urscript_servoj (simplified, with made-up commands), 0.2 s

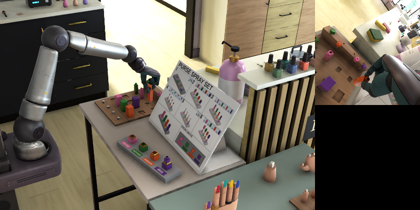R joints -26 30 -14 85 -3 30 6, 644 150 125, 1 -10 -99, 99 17 -1, 2, tips 15 35 124, 16 60 125, 7 44 66, -10 41 58, -21 40 53. Torso joints 558. Base. Camera -84 -1344 1033, 39 76 -51, 89 -45 1
servoj([-0.4545, 0.5220, -0.2464, 1.4834, -0.0494, 0.5193, 0.1068])
rq_move(250)
set_thumb([0.015, 0.035, 0.124])
set_index([0.016, 0.060, 0.125])
set_middle([0.007, 0.044, 0.066])
set_ring([-0.010, 0.041, 0.058])
set_little([-0.021, 0.040, 0.053])
set_torso([0.558])
set_base([0.000, 0.000, 0.0000])

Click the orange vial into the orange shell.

servoj([-0.4516, 0.3706, -0.2614, 1.6386, -0.0809, 0.5302, 0.0683])
rq_move(255)
set_thumb([0.020, 0.071, 0.105])
set_index([0.023, 0.024, 0.105])
set_middle([0.007, 0.044, 0.064])
set_ring([-0.010, 0.041, 0.057])
set_base([0.000, 0.000, -0.0001])
